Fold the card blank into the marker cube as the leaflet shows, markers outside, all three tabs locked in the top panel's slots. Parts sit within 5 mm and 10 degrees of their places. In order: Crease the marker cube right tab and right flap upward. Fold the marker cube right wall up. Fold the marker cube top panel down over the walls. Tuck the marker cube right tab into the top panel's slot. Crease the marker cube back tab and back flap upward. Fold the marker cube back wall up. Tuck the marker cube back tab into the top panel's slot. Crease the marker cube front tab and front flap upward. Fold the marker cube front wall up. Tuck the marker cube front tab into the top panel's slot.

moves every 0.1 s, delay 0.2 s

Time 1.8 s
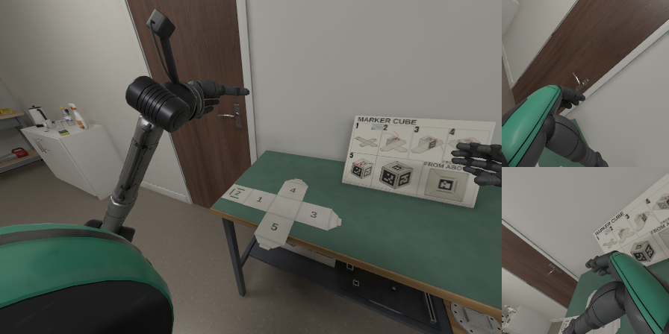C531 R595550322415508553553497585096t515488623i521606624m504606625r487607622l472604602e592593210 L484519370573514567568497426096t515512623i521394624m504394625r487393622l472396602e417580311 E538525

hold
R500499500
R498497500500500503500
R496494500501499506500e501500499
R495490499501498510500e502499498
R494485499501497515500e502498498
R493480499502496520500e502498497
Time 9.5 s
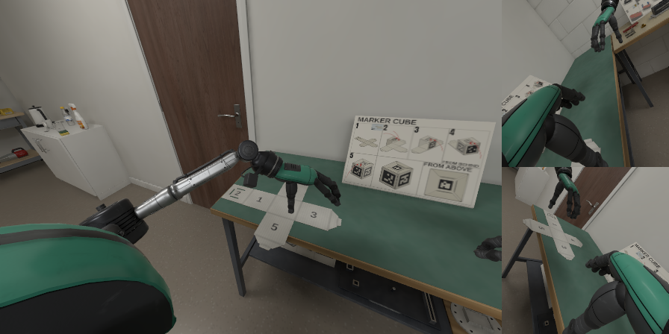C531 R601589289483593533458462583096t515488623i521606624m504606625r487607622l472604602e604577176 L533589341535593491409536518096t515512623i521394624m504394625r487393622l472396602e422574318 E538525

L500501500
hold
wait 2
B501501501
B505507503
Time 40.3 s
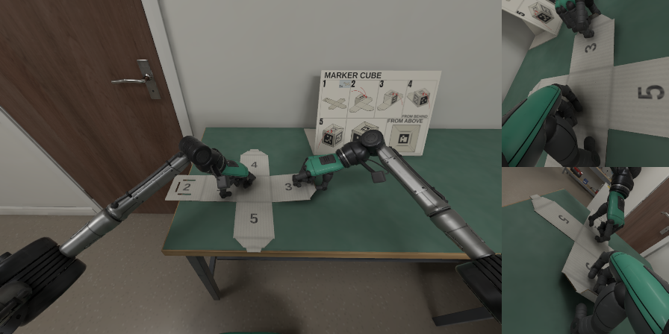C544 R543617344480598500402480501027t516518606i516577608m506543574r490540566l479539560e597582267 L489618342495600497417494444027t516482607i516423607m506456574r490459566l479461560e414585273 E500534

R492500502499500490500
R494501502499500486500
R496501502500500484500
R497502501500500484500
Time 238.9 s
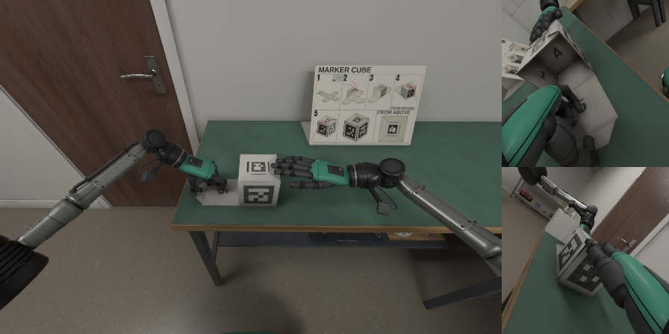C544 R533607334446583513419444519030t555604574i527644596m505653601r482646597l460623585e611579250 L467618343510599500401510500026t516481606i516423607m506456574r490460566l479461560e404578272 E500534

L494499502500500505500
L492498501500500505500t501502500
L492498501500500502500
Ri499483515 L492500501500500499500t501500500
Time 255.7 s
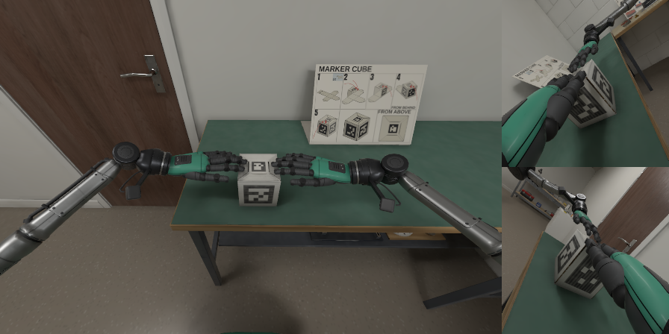C544 R533603333447584512418446519025t555604574i527637604m504651605r483641602l460623585e612577249 L475601335543590509412544481029t556396574i527358598m504346599r482356599l460377585e394581256 E500534

R521476485500506498500i500508494m500502498e522472479 L481479486501494498500m500501502
R524479483500506499500i500515487r499503497e522468475 L478483483501493498500i500499498
R524480484500506499500 L476485483500493498500i500498497
R524481484500507499500i500508492 L476486483500493498500
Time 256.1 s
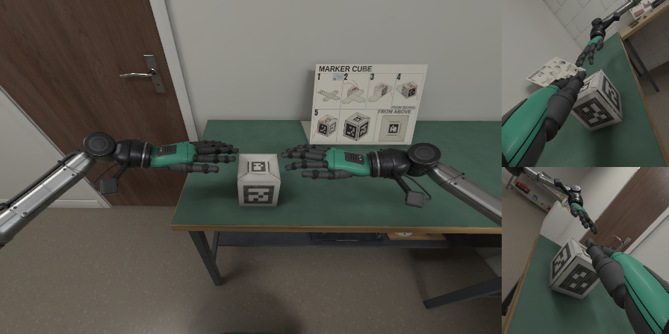C544 R539594329451586514418449524022t555604574i527628611m504653603r483643599l460623585e619569244 L470591332544589512414545477029t556396574i527358599m504345600r482355598l460377585e388576252 E500534

R523482485499506500500i500504496 L478487484500493498500
R519483485499504500500 L480488486500493498500e482471473
R515487488500504499500e505430490 L483490488500495498500e485470477
R512491492500504499500e500454491 L488492491500496499500e490477483
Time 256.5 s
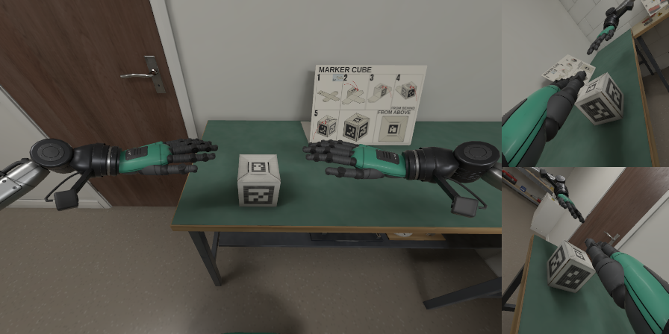C544 R550585322453586519420449533029t555604574i527643598m504654602r482644598l460623585e627551233 L459584324545587519419549467028t556396574i526359600m504347602r482355598l460377585e378567239 E500534

R512492496e499481489 L493495495e495487490
R505498497499501500500e500495495 Le498495496
L500500499
hold
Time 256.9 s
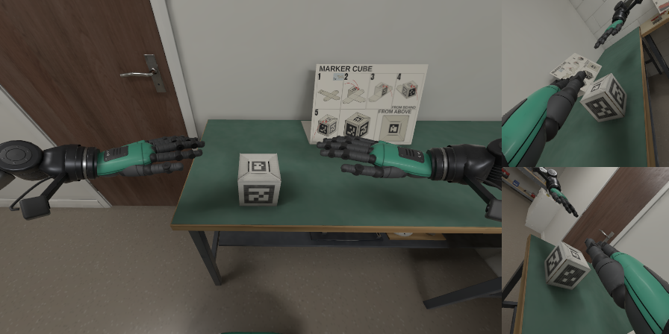C544 R555581319455586521421450536030t555604574i527643597m504654602r482644598l460623585e628530229 L455581321545587521421550463028t556396574i526359600m504347602r482355598l460377585e374556231 E500534

hold
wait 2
R500500499 L500499499
hold
hold
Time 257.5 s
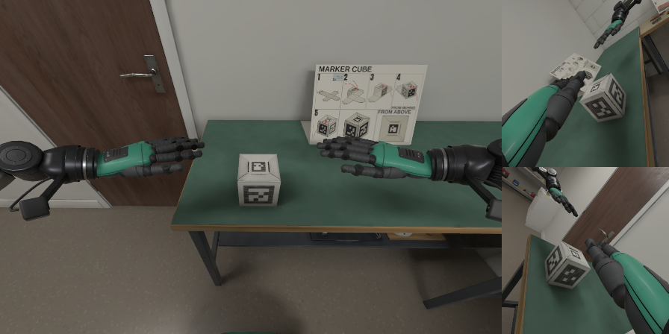C544 R555581319455587521421450537030t555604574i527643597m504654602r482644598l460623585e628530229 L455581321545587521421550463028t556396574i526359600m504347602r482355598l460377585e374556231 E500534

hold
hold
hold
hold
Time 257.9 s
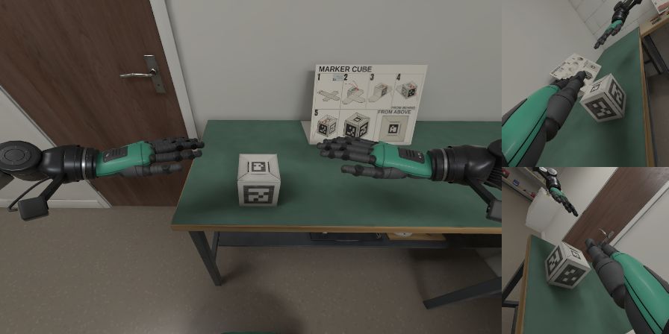C544 R555581319455587521421450537030t555604574i527643597m504654602r482644598l460623585e628530228 L455581321545587521421550463028t556396574i526359600m504347602r482355598l460377585e374556231 E500534

hold
hold
hold
hold
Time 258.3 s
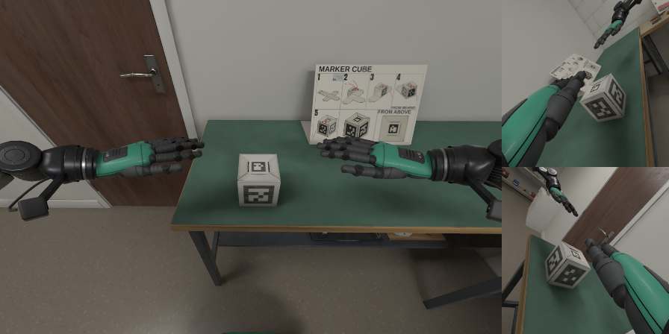C544 R555581319455587521421450537030t555604574i527643597m504654602r482644598l460623585e628530228 L455581321545587521421550463028t556396574i526359600m504347602r482355598l460377585e374556231 E500534

done
